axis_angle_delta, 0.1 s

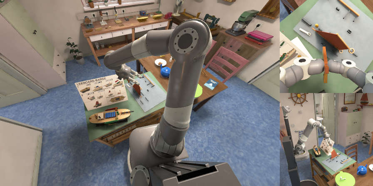R 581 124 296, 33 -29 -90, -53 -84 7, 0, tips 0 -14 157, 30 95 176, 0 9 159, -30 95 176. Camera 10 143 869, 56 -12 -82, -20 -98 0

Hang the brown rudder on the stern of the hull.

position: -2.5 5.2 0.0; rotation: 0.04 0.03 1.00 15.3; gripper: 0.0; thumb: 0.0 0.6 -0.3; index: 0.0 0.0 0.0; middle: 0.0 -1.1 -0.6; ring: 0.0 0.0 0.0
